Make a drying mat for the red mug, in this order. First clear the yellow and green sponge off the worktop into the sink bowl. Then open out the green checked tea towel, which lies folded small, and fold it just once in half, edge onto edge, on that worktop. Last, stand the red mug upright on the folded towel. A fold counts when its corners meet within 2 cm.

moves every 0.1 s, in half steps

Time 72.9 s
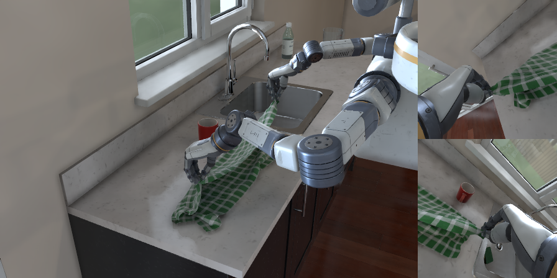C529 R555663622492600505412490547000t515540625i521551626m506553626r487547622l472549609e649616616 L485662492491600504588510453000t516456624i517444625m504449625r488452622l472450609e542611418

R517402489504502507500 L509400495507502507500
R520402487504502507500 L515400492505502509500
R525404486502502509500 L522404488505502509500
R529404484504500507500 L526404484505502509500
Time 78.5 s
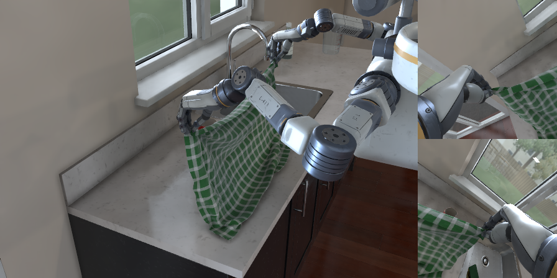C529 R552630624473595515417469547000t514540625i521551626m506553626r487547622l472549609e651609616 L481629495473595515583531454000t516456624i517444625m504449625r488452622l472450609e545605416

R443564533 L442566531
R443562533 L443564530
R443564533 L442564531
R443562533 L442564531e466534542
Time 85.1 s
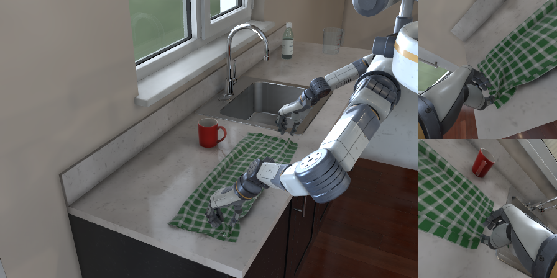C529 R568701618501600500411500546020t515529624i521564625m504565625r487565622l473567609e651624613 L501700487500600500588500453021t515471624i521435625m504436625r487436621l472433610e544619419

R453456496 L478456541e479506519
R461468495e473508506 L481468536
R472478496 L486478526
R487490498
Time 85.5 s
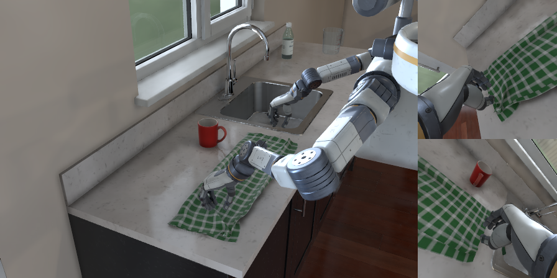C529 R559691617501600500411501546020t515529624i521564625m504565625r487565622l473567609e646625615 L497691496500600500588500452021t515471624i521435625m504436625r487435621l472433610e540621422

R497498500 L499498501500498500500
hold
hold
R514508501500502503500t500494500i500506500m500506500r500506500l500506500 L502508487500502500500t500506500i500494500m500494500r500494500l501494500
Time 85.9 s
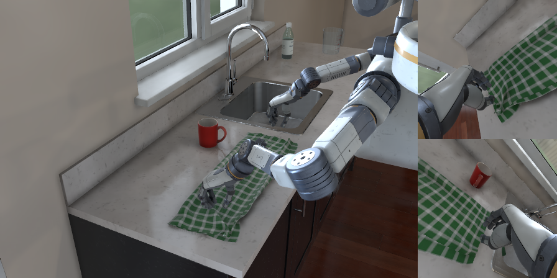C529 R558691617501600500411501546020t515529624i521564625m504565625r487565622l473567609e646626615 L497691496500600500588500453021t515471624i521435625m504436625r487435621l472433610e540621422

R531516501 L507516472
R545522502500502500500 L511522455500502500500r500495500
R552526504500504500500 L512524448
R547524504 L511524452500502500500
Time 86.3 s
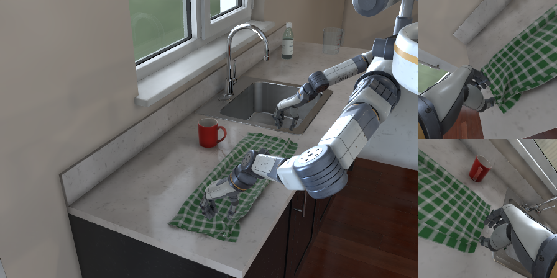C529 R567696617500600500412499548032t515524624i521570626m504570625r487571622l473572609e652621614 L499695487500600500588500452032t515476624i521429625m504430625r487429621l473427610e544617418

R534518502499502501500 L507518466500502500500
R517510501 L504508483
L500502494
hold
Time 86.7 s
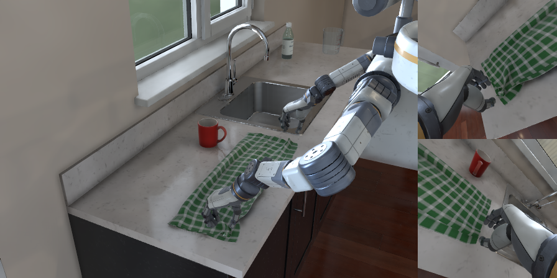C529 R572698617499600500413499549032t515523624i521570626m504571625r487571622l472572609e654619614 L500697483500600500587500451032t515477624i521429625m504430625r487429621l473427610e545614417

L500500500
R499500501t500505500i500495500m500495500r500494500l500495500 L500502503t500495500i500504500m500505500r500505500l500504500
R490508504 L491508511
R480516508i500494500m500495500r500494500l500495500 L481514518t500495500i500504500m500505500l500504500
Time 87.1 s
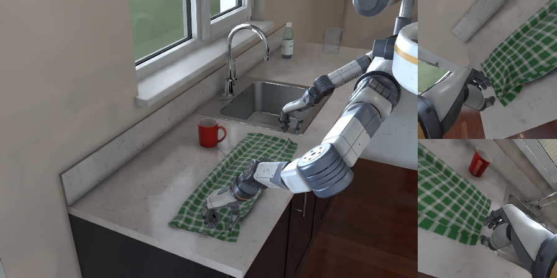C529 R570699618499600500413499549024t515527624i521566626m504566625r487566622l472568609e653620614 L498699484500600500587500451024t515473624i521433625m504434625r487434621l473431610e544616417

R476520509t500504500i500494500m500495500r500494500l500495500 L478520523t500496500i500504500m500505500r500505500l500505500
R477524507i500494500m500495500r500494500l500495500 L478526523t500496500i500504500m500505500l500505500
R483526505t500503500i500494500m500495500r500494500l500495500 L488530514t500496500i500504500m500505500r500505500l500505500
R490528504t500503500i500495500m500495500r500495499l500495500 L498530504t500496500i500504500m500505500r500505500l500506500
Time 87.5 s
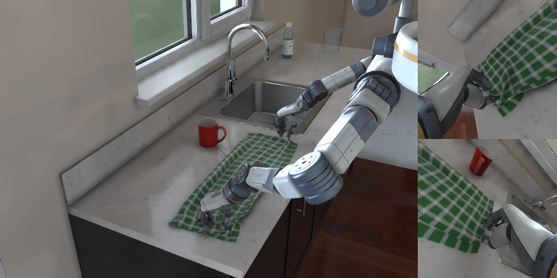C529 R566705620499600500413499549014t515531624i521559626m504560625r487559622l472562609e649626613 L495705488500600500587500451015t515468624i521437625m504440625r487439621l473437610e542622421

R499524501t500504500m500495500l500496500 L512522495t500496500i500504500m500505500r500505500l500505500
R506520495t500504500r500499500 L519512491t500496500i500504500m500503500
R512514492t500504500 L522508488t500497500i500504500
R516508491t500501500i500498500r500495500l500495500 L520506487t501494498i500503499m500502499r500505500l500505500
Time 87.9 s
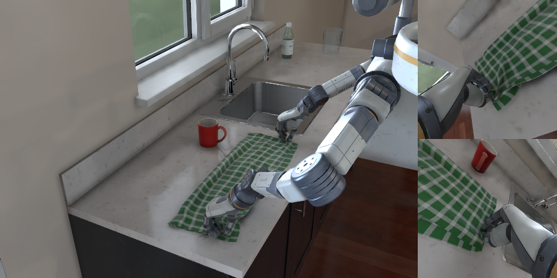C529 R567709618499600500413499549006t515535624i521556626m504556625r487557622l472559609e649629612 L499708486500600500587500451006t515464624i521442625m504444625r487443621l473441610e543623421

R517504489t500507498i499494498m500497499r500493500l500493500 L522506488t500499500i500502500m500501500r500501500l500501500
R517502489t500502499i500498499m500499499r500495500l500495500 L520506490t500494498i500503499m500502499r500504500l500505500
R516504491t499501501i500502500m500501500r500504500l501504500 L517508489t501490497i500505499m500503499
R515506492t499498502l500505500 L515506489t501488496i500506498r500503500
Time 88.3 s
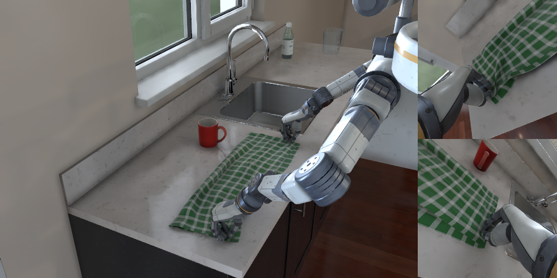C529 R570709616499600500413499549001t515539623i521554625m504555625r487552622l472554609e651627612 L502709484500600500587500451000t516457622i521445624m504446624r487447622l472445610e544622419

R510504496l500505500 L509504495t501493497
R504500499 L503500497t500497499i500503499r500502500
R500484500t500499500 L500486500t501500500i500502499l500501500
R497468500 L499468501t500501501i500501500m500500501
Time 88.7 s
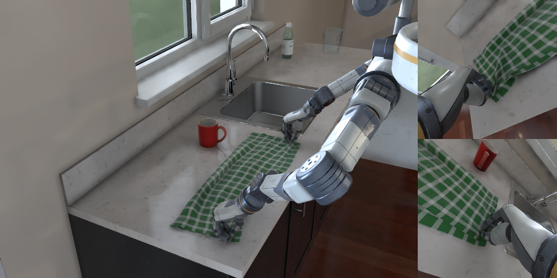C529 R572707616499600500413499549004t515537625i521556625m504556625r487557622l472559609e652626612 L503707483500600500587500451000t516456622i521445624m504447624r487449622l472447610e545621418

R489450499 L494448508t500502501i499500500m500499501
R477440499 L488438519t499506502i500499501m500496501r500494500l500495500
R463444498t500501500 L483446532
R472468499 L486470526l500495500
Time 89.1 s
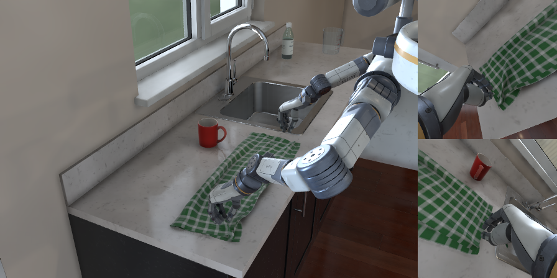C529 R566696616499600500413499549004t515537625i521556625m504557625r487557622l472559609e652623614 L501695488500600500587500451003t515461624i521444626m504444625r487444622l472443610e544617418

R489490499
hold
hold
R490490501t500498500i500502500m500502500r500502500l500502500 L494496487t501503500i500498500m500498500r500498500l500497500
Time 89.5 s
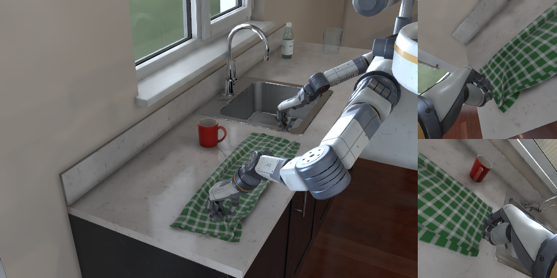C529 R565695616499600500413499549004t515538625i521556625m504557625r487557622l472559609e651623614 L501695488500600500587500451004t515462624i521444626m504443625r487443622l472442610e544617418

R477478502t500486500i500514500m500514500r500512500l500511500 L487492474t501515500i500486500m500486500r500488500l500487500
R462462502t500474499i500521500m500520500r500525500l499520501 L481488458t500526500i500476500m500477500r500474500l499481501
R449450506t500466500i500529501m500532501r500531500l500528500 L477486448t500525500l500480500
R436446507t501467500i500534500m500535501r501531501l499533494 L474484445i500484500m500485500l500484499
